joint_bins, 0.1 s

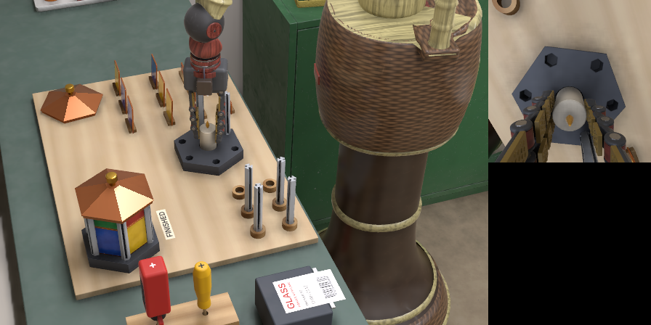R joints -26 21 40 95 0 24 -55, 492 225 989, 1 0 -100, 99 -15 1, 36. Torso joints 414. Base. Camera 564 1667 2111, -8 -76 -65, -99 11 0

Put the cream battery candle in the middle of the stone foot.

128 130 129 127 128 126 128 61 128 128 128 128
